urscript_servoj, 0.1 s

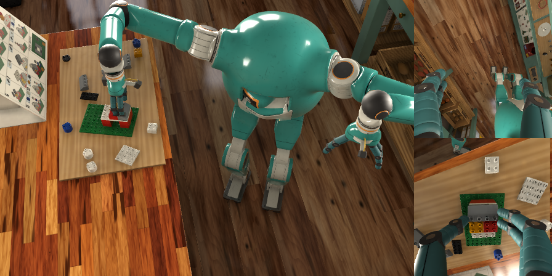R joints -27 83 75 124 102 -104 13, 297 -470 909, 2 0 -100, 98 20 2, 51, tips 0 -34 146, 12 34 147, -12 34 147. L joints 105 95 -33 121 -58 115 -27, 371 296 1032, 1 0 -100, 0 -100 0, 126, tips 0 75 145, 12 -74 147, -12 -74 147. Torso joints 348. Base. Camera 1152 112 2158, -53 -17 -83, -29 96 -1
servoj([-0.4724, 1.4497, 1.3063, 2.1710, 1.7844, -1.8210, 0.2287]) # right
rq_move(153) # right
set_thumb([0.000, -0.034, 0.146]) # right
set_index([0.012, 0.034, 0.147]) # right
set_middle([-0.012, 0.034, 0.147]) # right
servoj([1.8331, 1.6503, -0.5708, 2.1071, -1.0165, 2.0112, -0.4717]) # left
rq_move(0) # left
set_thumb([0.000, 0.075, 0.145]) # left
set_index([0.012, -0.074, 0.147]) # left
set_middle([-0.012, -0.074, 0.147]) # left
set_torso([0.348])
set_base([0.000, 0.000, 0.0000])

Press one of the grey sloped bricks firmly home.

servoj([-0.4729, 1.4572, 1.3038, 2.1709, 1.7916, -1.8219, 0.1427]) # right
rq_move(195) # right
set_thumb([0.000, -0.022, 0.146]) # right
set_index([0.012, 0.022, 0.147]) # right
set_middle([-0.012, 0.021, 0.147]) # right
servoj([1.8321, 1.6509, -0.5708, 2.1074, -1.0168, 2.0104, -0.4724]) # left
set_base([0.000, 0.000, -0.0002])
